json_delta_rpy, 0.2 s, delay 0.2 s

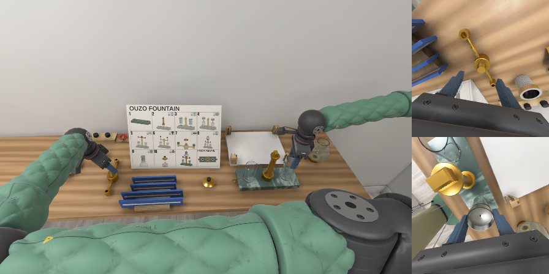R 505 147 141, 1 1 -100, 99 -12 1, 54. L 443 924 88, 22 -14 -97, 53 85 0, 72. Base. Camera -89 486 816, 72 3 -69, 7 -100 2

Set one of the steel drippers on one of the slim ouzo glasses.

{"right": {"position": {"x": 0.8, "y": -0.3, "z": -8.7}, "rotation": {"roll": -0.2, "pitch": 0.5, "yaw": 0.0}, "grip": 0.45}}
